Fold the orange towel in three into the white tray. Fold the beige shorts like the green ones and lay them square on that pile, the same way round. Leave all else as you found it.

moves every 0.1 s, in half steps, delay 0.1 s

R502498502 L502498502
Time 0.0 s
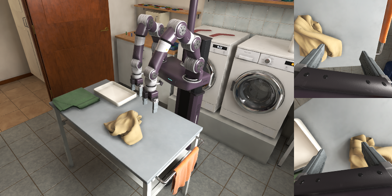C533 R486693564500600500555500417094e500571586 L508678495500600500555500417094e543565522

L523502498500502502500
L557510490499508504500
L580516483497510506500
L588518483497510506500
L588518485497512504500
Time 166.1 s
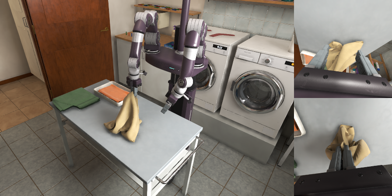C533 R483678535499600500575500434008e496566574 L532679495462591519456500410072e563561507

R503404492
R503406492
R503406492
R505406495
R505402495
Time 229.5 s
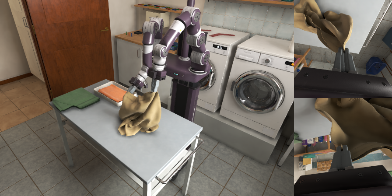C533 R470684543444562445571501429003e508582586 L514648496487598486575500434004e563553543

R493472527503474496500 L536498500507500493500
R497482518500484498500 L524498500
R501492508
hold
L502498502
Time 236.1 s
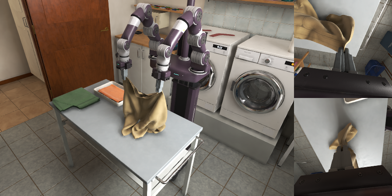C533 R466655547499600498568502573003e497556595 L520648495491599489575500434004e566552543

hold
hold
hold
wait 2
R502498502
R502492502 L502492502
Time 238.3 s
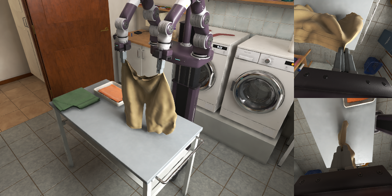C533 R466624547500600500566500575003e497528595 L520617495491599489575500434004e566523543

R502454502e498458498 L502456502e498458498
R502460502e497460495 L502460502e497460495
R502470502e495466493 L502470502e495466493
Le495482493
hold
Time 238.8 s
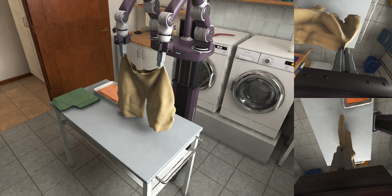C533 R466615547500600500566500575003e497517594 L520608495491599489575500434004e566513543

hold
hold
hold
hold
hold
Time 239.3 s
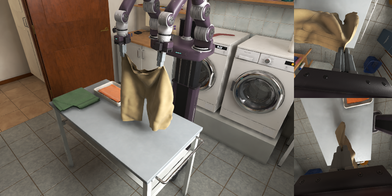C533 R466615547500600500566500575003e497516594 L520608495491599489575500434004e566512543

L502496502
hold
R502496502
hold
hold
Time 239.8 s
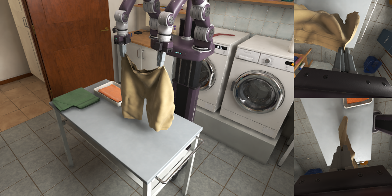C533 R466615547500600500566500575003e497516594 L520608495491599489575500434004e566512543

hold
hold
hold
hold
hold
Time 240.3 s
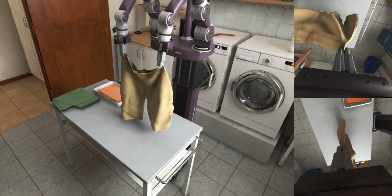C533 R466615547500600500566500575003e497516594 L520608495491599489575500434004e566512543

hold
hold
hold
hold
hold
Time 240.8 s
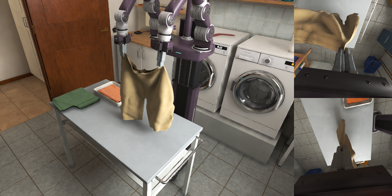C533 R466614547500600500566500575003e497516594 L520608495491599489575500434004e566512543

hold
hold
hold
hold
hold
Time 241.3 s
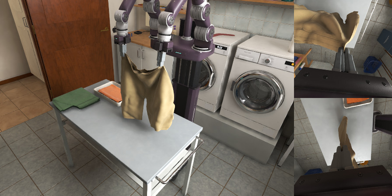C533 R466614547500600500566500575003e497516594 L520608495491599489575500434004e566512543

hold
hold
hold
hold
hold
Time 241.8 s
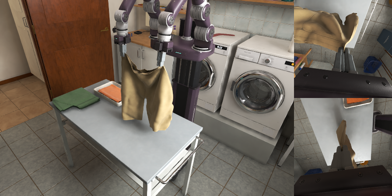C533 R466614547500600500566500575003e497516594 L520608495491599489575500434004e566512543

hold
hold
hold
hold
hold
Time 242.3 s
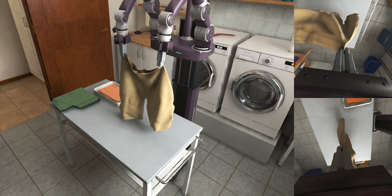C533 R466614547500600500566500575003e497516594 L520608495491599489575500434004e566512543

hold
hold
hold
hold
hold
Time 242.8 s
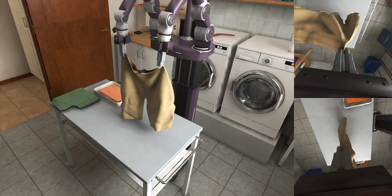C533 R466614547500600500566500575003e497516594 L520608495491599489575500434004e566512543

hold
hold
hold
hold
hold
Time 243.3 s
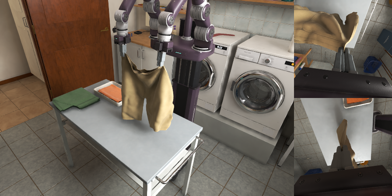C533 R466614547500600500566500575003e497516594 L520608495491599489575500434004e566512543

hold
hold
hold
hold
hold
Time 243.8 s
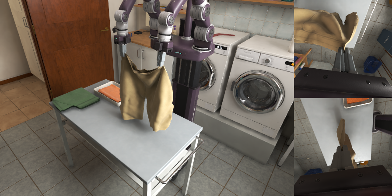C533 R466614547500600500566500575003e497516594 L520608495491599489575500434004e566512543

hold
hold
hold
hold
hold
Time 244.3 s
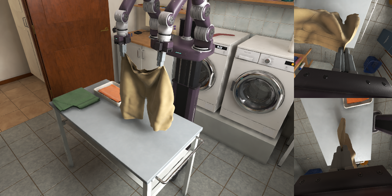C533 R466614547500600500566500575003e497516594 L520608495491599489575500434004e566512543

hold
hold
hold
hold
hold
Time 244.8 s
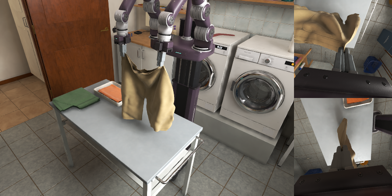C533 R466614547500600500566500575003e497516594 L520608495491599489575500434004e566512543

hold
hold
hold
hold
hold
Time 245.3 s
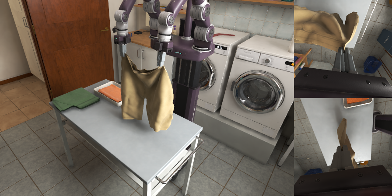C533 R466614547500600500566500575003e497516594 L520608495491599489575500434004e566512543

hold
hold
hold
hold
hold
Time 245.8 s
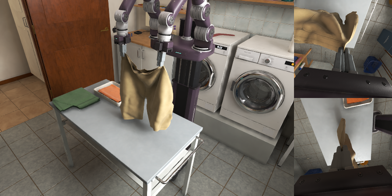C533 R466614547500600500566500575003e497516594 L520608495491599489575500434004e566512543

hold
hold
hold
hold
hold
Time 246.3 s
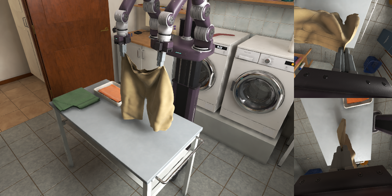C533 R466614547500600500566500575003e497516594 L520608495491599489575500434004e566512543

hold
hold
hold
hold
hold
hold
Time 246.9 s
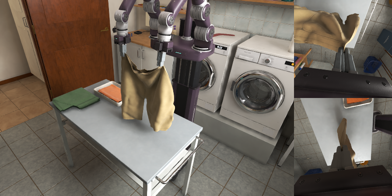C533 R466614547500600500566500575003e497516594 L520608495491599489575500434004e566512543

hold
hold
hold
hold
hold
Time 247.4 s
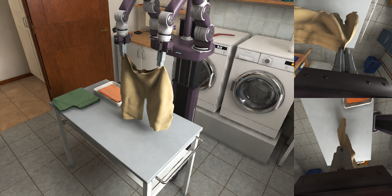C533 R466614547500600500566500575003e497516594 L520608495491599489575500434004e566512543

hold
hold
hold
hold
hold
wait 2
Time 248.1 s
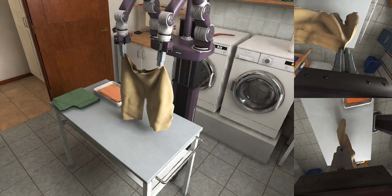C533 R466614547500600500566500575003e497516594 L520608495491599489575500434004e566512543

hold
hold
hold
hold
hold
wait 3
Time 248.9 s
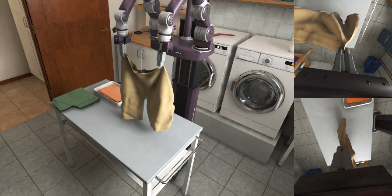C533 R466614547500600500566500575003e497516594 L520608495491599489575500434004e566512543

R514496511 L519500509502500498500
R527494517 L536500516505500497500
R535494522 L545500522505500497500
R535494522 L547502522503500496500
R535494520 L545502522503500496500
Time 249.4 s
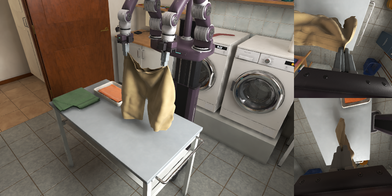C533 R471614550500600500566501575003e500514596 L527609498492599492575500434004e569510544

R533494520 L543502520505500495500
R531494520 L543502520505500495500
R533496520 L543502520505498495500
R533494520 L543502522505500495500
R533494522 L545502522505500495500
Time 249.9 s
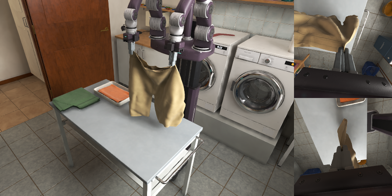C533 R480613554500600500566501575003e504510600 L538610502496600495576500434004e574508546

R533494522 L543502522505500497500
R533494520 L543500520505500497500
R533494520 L543500522505500495500
R529496519 L539502519
R520496514 L524500512
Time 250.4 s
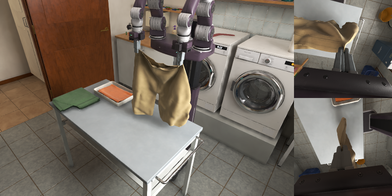C533 R488612559500600499566501575003e509507605 L549611507499600499575500434004e578506549

L511498506502500498500
L502498502
hold
hold
hold
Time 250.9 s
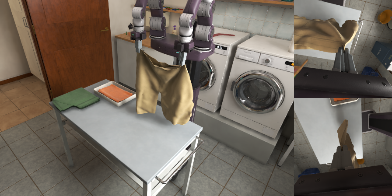C533 R490612560500600500566500575003e510507606 L551611508500600500575500434004e579505549

L501496506
L501498506
hold
hold
hold
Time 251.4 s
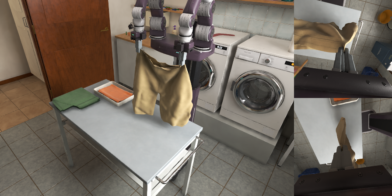C533 R490612560500600500566500575003e510507606 L551611508500600500575500434004e579505549

hold
L501496504
hold
hold
B494500500
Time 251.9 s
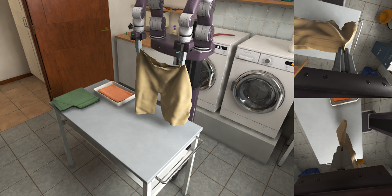C533 R490612560500600500566500575003e510507606 L551611508500600500575500434004e579505550

B483500500
B470500500
B458500501
R510494514 B448500501
R507496509500500500500 B440501501
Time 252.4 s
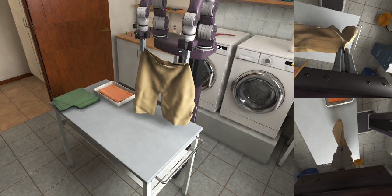C533 R498612570500600500566500575003e518506615 L560611518500600501575500434004e587505559

B435501501
B434500501
B435500501
B441500501
B447500500
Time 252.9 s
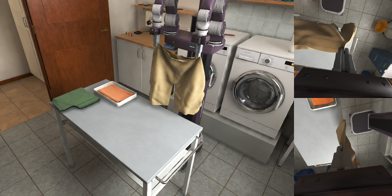C533 R521612595500600500566500576003e539507638 L583611544500600500576500435004e608505583

B456500500
B468501500
B483501501
hold
hold
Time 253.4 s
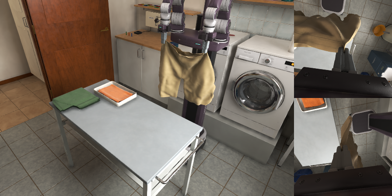C533 R534612609500600500565501576003e552507653 L596611558500600500576500435004e622505598

hold
hold
hold
hold
hold
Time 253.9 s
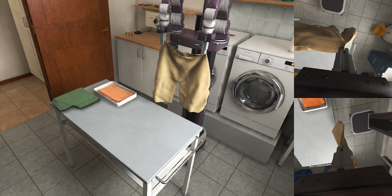C533 R532612608500600500565500576003e553507653 L594611556500600500576500435004e622505598

hold
hold
hold
hold
hold
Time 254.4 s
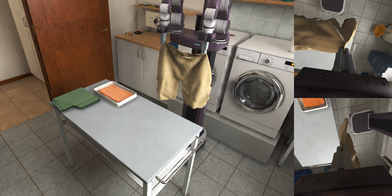C533 R532612607500600500565500576003e552507653 L594611556500600501576500435004e622505598

hold
hold
R500504502 L500502502
R500512500e500514500 L500512500e500514500
R500522502e502526502 L500522502e502526502
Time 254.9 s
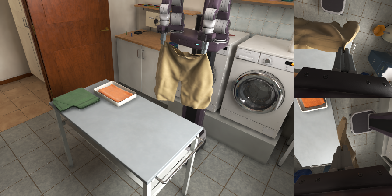C533 R532613608500600500565500576003e552507653 L594612556500600500576500435004e622505598

R502532502e501536504 L502532502e502538502
R501540504e500542500 L501540504e500542500
R501550504e499548496 L503550505e497548495
R502550502e497548493 L502552502e497546493
R502550502e499546496 L500550502e497546493
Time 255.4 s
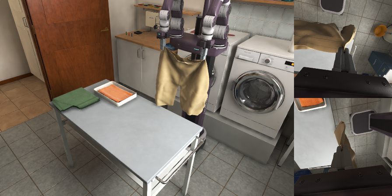C533 R532624608500600500565500576003e552517653 L594623556500600501576500435004e622515597

R500544502e498544498 L500544502e498544498
R500538502e500542502 L502538502e502542502
R501540504e500542502 L502538502e502542502
R502540502e500542500 L501540504e500542500
R502540502e500542500 L501540504e500542500
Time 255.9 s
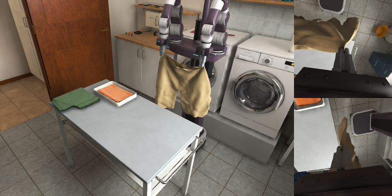C533 R532636608500600500565500576003e552528652 L594635556500600500576500435004e621526597

R502540502e500542500 L502540502e500542500
R502538502e500542502 L502538502e500542500
R500538502e500542500 L502540502e500542500
R500540502e500544500 L502540502e500544500
R501542504e500544500 L502542502e500544500
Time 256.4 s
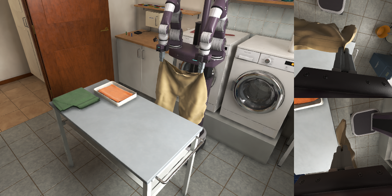C533 R532647607500600500565500576003e552539652 L594646556500600500576500435004e621537597

R502540502e500544500 L500540502e500544500
R502540502e500542500 L500540502e500542500
R502542502e500544500 L502540502e500544500
R500542502e500544500 L502540502e500544500
R500540502e500544500 L502540502e500544500
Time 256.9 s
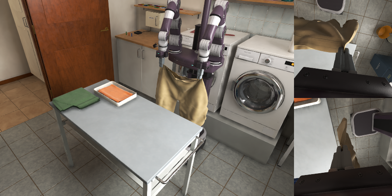C533 R532658607500600500565500576003e552551652 L594657556500600500576500435004e621549597

R502538502e502542502 L500538502e500544502
R502532502e503540507 L500532502e503542505
R502522502e503534509 L502522502e505534507
R499512504e501520504 L502512502e503520505
hold
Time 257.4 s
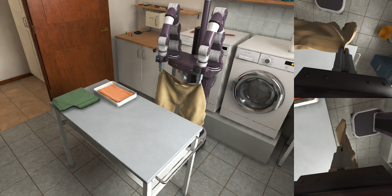C533 R532667607500600500565500576003e552561653 L594666556500600500576500435004e622560598

R502500502
hold
hold
hold
hold
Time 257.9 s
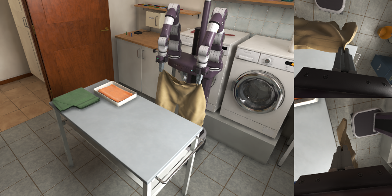C533 R532667607500600500565500576003e552562653 L594666556500600500576500435004e622560598

hold
hold
R500498502
hold
hold
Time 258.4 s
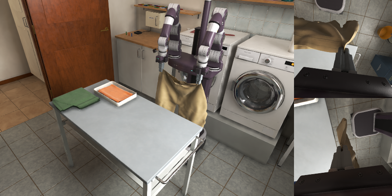C533 R532667607500600500565500576003e552562653 L594666556500600500576500435004e622560598

hold
hold
hold
hold
hold
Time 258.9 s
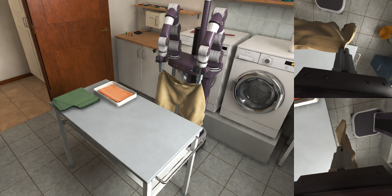C533 R532667607500600500565500576003e552562653 L594666556500600500576500435004e622560598

hold
hold
hold
hold
hold
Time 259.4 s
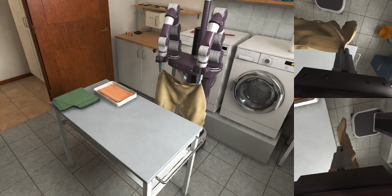C533 R532667607500600500565500576003e552562653 L594666556500600500576500435004e622560598

hold
hold
hold
hold
hold
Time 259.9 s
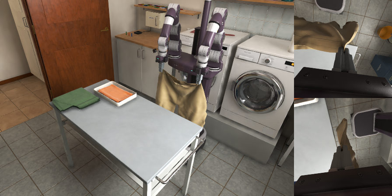C533 R532667607500600500565500576003e552562653 L594666556500600500576500435004e622560598

hold
hold
hold
hold
hold
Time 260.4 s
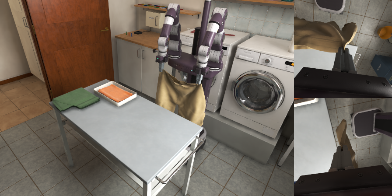C533 R532667607500600500565500576003e552562653 L594666556500600500576500435004e622560598

hold
hold
hold
hold
R500526502 L502526502
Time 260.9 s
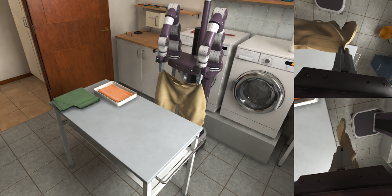C533 R532667607500600500565500576003e552562653 L594666556500600500576500435004e622560598

R499554504 L502554500
R498566502 L500568498
R496564501 L498568498
R496562501 L498566498
R498560502 L498562498
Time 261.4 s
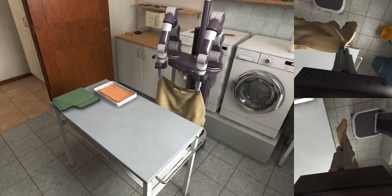C533 R531682607501600501565499576003e548567645 L594681555500600501576500435004e616565589

R496560499 L498560498
R494560497 L497560495
R494558497 L495560493
R495558495 L493558493
R493556495 L493556493498502502500
